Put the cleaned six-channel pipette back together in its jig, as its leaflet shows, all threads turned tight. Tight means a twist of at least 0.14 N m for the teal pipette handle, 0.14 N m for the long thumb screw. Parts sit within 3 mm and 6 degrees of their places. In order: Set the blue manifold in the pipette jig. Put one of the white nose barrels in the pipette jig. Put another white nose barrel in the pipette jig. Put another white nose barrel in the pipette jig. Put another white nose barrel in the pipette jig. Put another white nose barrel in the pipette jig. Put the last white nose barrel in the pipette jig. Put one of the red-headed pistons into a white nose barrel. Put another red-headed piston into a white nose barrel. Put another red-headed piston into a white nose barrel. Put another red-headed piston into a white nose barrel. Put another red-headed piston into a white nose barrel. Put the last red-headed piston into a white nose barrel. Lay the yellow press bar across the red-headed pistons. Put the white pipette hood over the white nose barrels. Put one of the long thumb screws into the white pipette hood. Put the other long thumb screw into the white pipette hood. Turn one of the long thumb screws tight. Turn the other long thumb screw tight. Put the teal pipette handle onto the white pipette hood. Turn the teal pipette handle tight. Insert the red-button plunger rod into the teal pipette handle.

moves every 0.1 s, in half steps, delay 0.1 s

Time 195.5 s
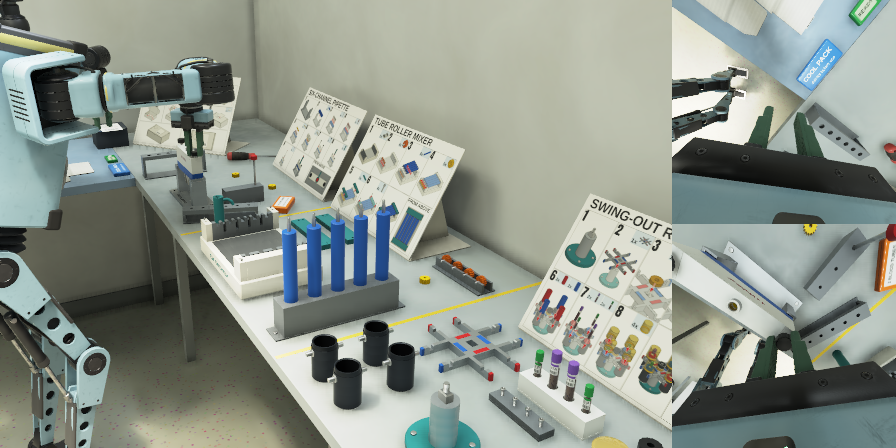C522 R397636714500600500598500480020e428572644 L313631775499600500565501576030e237585784

R500500500500594500500e499494502
R500500500500612500500
R500500500500612500500
R500500500500612500500
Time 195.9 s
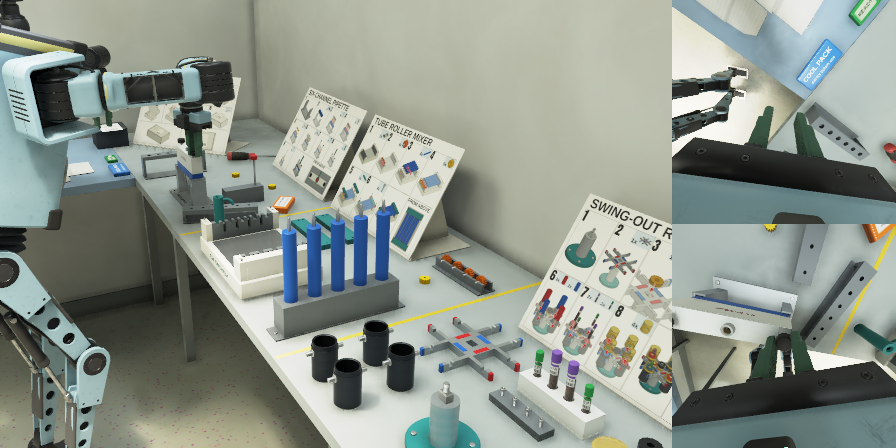C522 R397636714500600500565501424020e428572644 L313631775499600500565501576030e237585784

R500500500500614500500e499496502
R500500500500614500500
R500500500500612500500
R500500500500612500500
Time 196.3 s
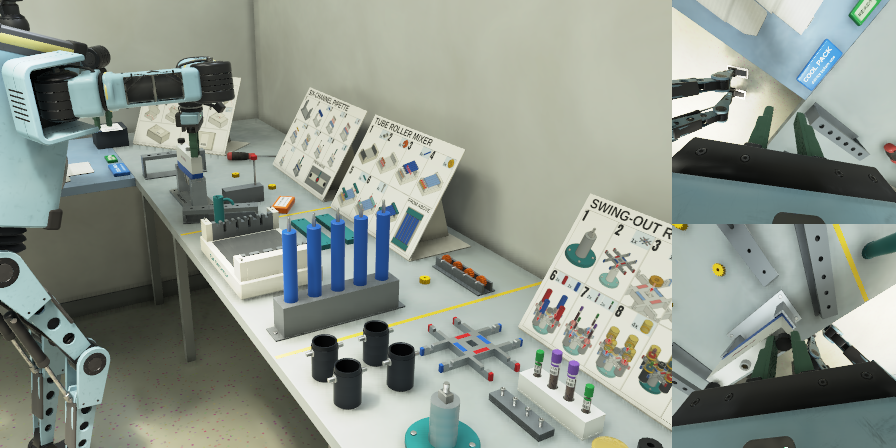C522 R397637714500600500486500401020e428572644 L313631775499600500565501576030e237585784

R500500500500612500500e499494502
R500500500500614500500
R500500500500614500500
R500500500500614500500
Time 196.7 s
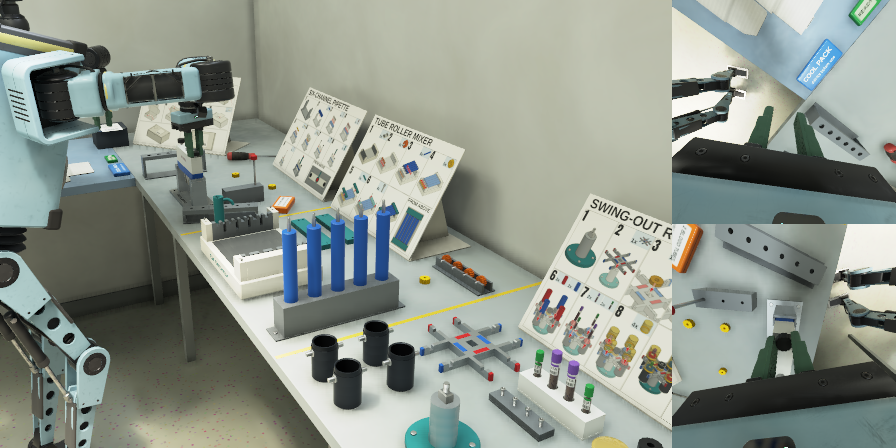C522 R397637714500600500416500446020e428571644 L313631775499600500565501576030e237585784

R500500500500612500500e501496502
R500500500500612500500
R500500500500612500500
R500500500500612500500
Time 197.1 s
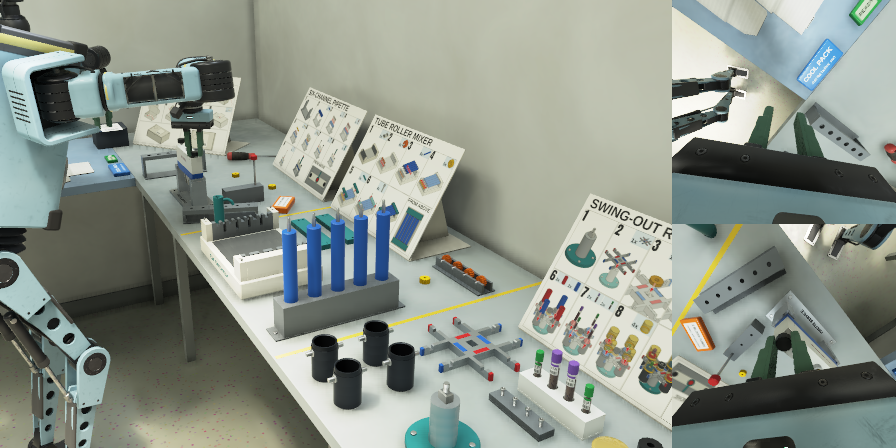C522 R397637714500600500404500527020e428571644 L313632775499600500565501576030e237585784

R500500500500614500500e498494501
R500500500500614500500
R501500502500612500500
R500500500500612500500
